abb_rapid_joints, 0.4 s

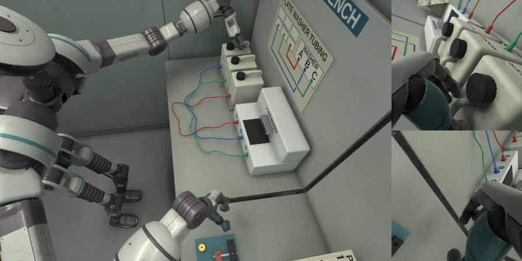R joints 69 65 -53 118 61 -59 -59, 704 -298 1010, 67 -31 -68, 5 93 -37, 31, tips 24 23 135, 24 94 137, 9 55 92. L joints 78 47 -8 45 78 -91 -115, 841 674 1067, 55 6 -84, -13 99 -1, 42, tips 21 -27 153, 30 -89 154, 6 -90 154. Torso joints 501. Base. Camera 589 -513 1894, -1 56 -83, 100 1 -1
T_ROB_R: MoveAbsJ [69.4,64.5,-53.2,118.1,61.3,-58.8,-58.8], vmax, fine, tool0;
T_ROB_R: g_MoveTo 30.5;
T_ROB_R: Set_thumb [23.9,23.2,135.3];
T_ROB_R: Set_index [24.1,93.6,136.5];
T_ROB_R: Set_middle [8.9,54.7,92.5];
T_ROB_L: MoveAbsJ [78.2,46.8,-8.1,44.6,78.0,-90.5,-114.7], vmax, fine, tool0;
T_ROB_L: g_MoveTo 42.4;
T_ROB_L: Set_thumb [21.4,-26.8,153.2];
T_ROB_L: Set_index [29.9,-89.4,154.4];
T_ROB_L: Set_middle [5.6,-89.7,154.5];
Set_torso [501.1];
Set_base [0.0,0.0,0.0];

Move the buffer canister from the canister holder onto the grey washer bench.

T_ROB_R: MoveAbsJ [69.5,64.3,-53.3,117.9,61.3,-58.9,-58.8], vmax, fine, tool0;
T_ROB_R: g_MoveTo 30.9;
T_ROB_R: Set_thumb [23.9,23.0,135.3];
T_ROB_R: Set_index [23.9,94.1,136.3];
T_ROB_R: Set_middle [8.9,54.7,92.6];
T_ROB_L: MoveAbsJ [78.9,46.1,-8.6,42.4,77.4,-89.7,-116.2], vmax, fine, tool0;
T_ROB_L: g_MoveTo 42.7;
T_ROB_L: Set_thumb [21.3,-26.4,153.2];
T_ROB_L: Set_index [29.9,-88.9,154.5];
T_ROB_L: Set_middle [5.6,-89.1,154.0];
Set_base [0.1,0.1,0.0];
